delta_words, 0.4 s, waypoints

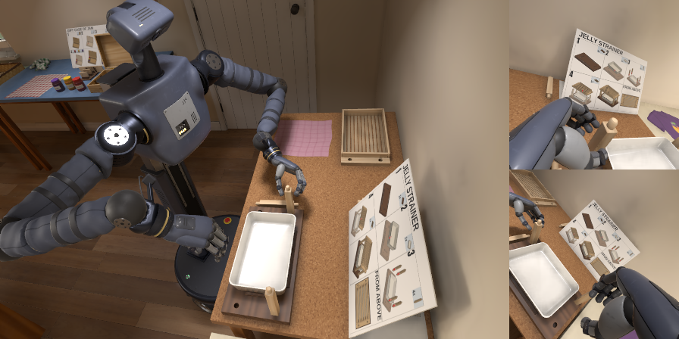R -213 613 401, 1 100 -1, 99 -1 12, 32, tips 15 24 124, 21 71 125, 4 71 125, -12 70 122, -28 72 109. L -12 790 703, -13 48 -87, -98 4 17, 34, tips 15 -22 124, 21 -71 125, 4 -71 125, -13 -72 122, -27 -74 109. Base. Camera 917, -11 68 72, 99 16 0

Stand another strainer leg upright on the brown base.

R right 43 down 65 away 109 tipnear 8 ccw 22 tipright 4 close 3t500501500i500498500m500498500r500499500l500499500 L right 89 up 59 away 74 tipaway 10 cw 9 tipright 7 open 1t500500500i500500500m500500500r500500500l500500500 B500500500
